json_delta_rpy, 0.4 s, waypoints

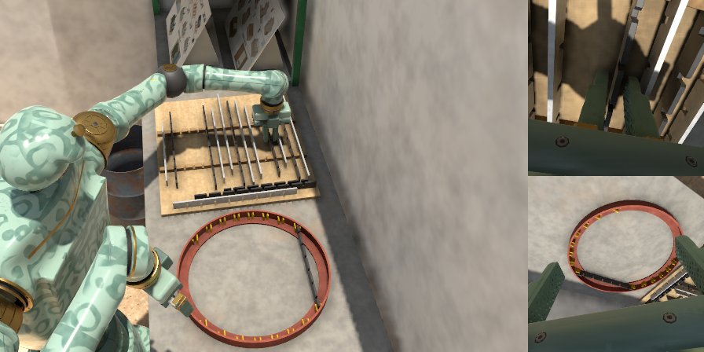R 369 -129 311, 10 26 -96, -89 45 3, 110. L 455 614 35, 0 0 -100, 94 35 0, 17. Base. Camera 612 -595 1176, -9 67 -74, 98 17 3

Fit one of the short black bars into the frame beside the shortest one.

{"right": {"position": {"x": 0.0, "y": -0.1, "z": 0.0}}, "left": {"position": {"x": 0.5, "y": 0.1, "z": -0.7}, "grip": 0.00}, "base": {"forward": -0.1, "left": 0.0, "turn_left": 0.0}}
